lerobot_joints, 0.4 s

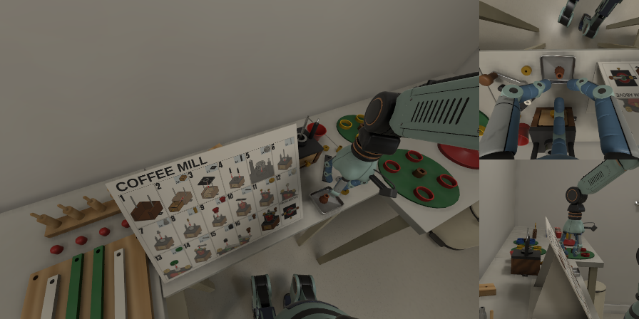R joints 13 -8 125 3 53 -97, 309 -68 101, 0 0 -100, 13 99 0, 30, tips 0 -23 146, 20 11 147, -20 12 146. Torso joints 195. Camera 52 210 557, 61 0 -79, -1 -100 0
{"j1.pos": 12.7, "j2.pos": -7.6, "j3.pos": 124.8, "j4.pos": 3.1, "j5.pos": 52.6, "j6.pos": -96.9, "grip.pos": 21, "thumb_x.pos": 0.0, "thumb_y.pos": -23.2, "thumb_z.pos": 146.2, "index_x.pos": 19.9, "index_y.pos": 11.4, "index_z.pos": 146.5, "middle_x.pos": -19.5, "middle_y.pos": 11.5, "middle_z.pos": 146.2, "t1.pos": 195.4}

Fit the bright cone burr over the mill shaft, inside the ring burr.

{"j1.pos": 12.5, "j2.pos": -12.9, "j3.pos": 115.2, "j4.pos": 2.6, "j5.pos": 67.5, "j6.pos": -95.9, "grip.pos": 21, "thumb_x.pos": 0.0, "thumb_y.pos": -22.9, "thumb_z.pos": 147.0, "index_x.pos": 20.4, "index_y.pos": 12.0, "index_z.pos": 146.6, "middle_x.pos": -20.2, "middle_y.pos": 11.3, "middle_z.pos": 147.0, "t1.pos": 195.4}
